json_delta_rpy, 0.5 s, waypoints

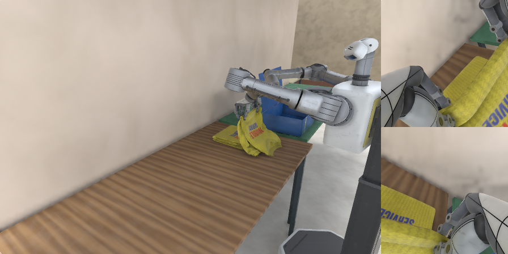R 685 -119 210, 0 0 -100, 100 -5 0, 3, tips 16 34 135, 26 54 136, 2 53 136, -11 49 130. L 644 67 209, -1 0 -100, -100 4 1, 4, tips 16 -35 135, 26 -54 136, 6 -56 136, -11 -52 132. Base. Camera -309 1283 741, 72 -59 -36, -64 -77 -2

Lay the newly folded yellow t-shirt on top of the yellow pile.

{"right": {"position": {"x": 12.0, "y": 1.8, "z": -9.0}, "rotation": {"roll": 0.1, "pitch": -0.3, "yaw": -0.1}, "grip": 0.00, "thumb": {"thumb_x": 5.0, "thumb_y": 39.9, "thumb_z": -17.4}, "index": {"index_x": -7.0, "index_y": -21.4, "index_z": -10.6}, "middle": {"middle_x": 3.1, "middle_y": -11.1, "middle_z": -5.9}, "ring": {"ring_x": 0.3, "ring_y": -1.8, "ring_z": -1.0}}, "left": {"position": {"x": 11.7, "y": 3.2, "z": -8.4}, "rotation": {"roll": 0.0, "pitch": -0.2, "yaw": -0.2}, "grip": 0.00, "thumb": {"thumb_x": 5.0, "thumb_y": -39.0, "thumb_z": -18.0}, "index": {"index_x": -6.7, "index_y": 22.4, "index_z": -11.2}, "middle": {"middle_x": -0.2, "middle_y": 11.0, "middle_z": -5.8}, "ring": {"ring_x": 0.3, "ring_y": 4.6, "ring_z": -2.5}}}
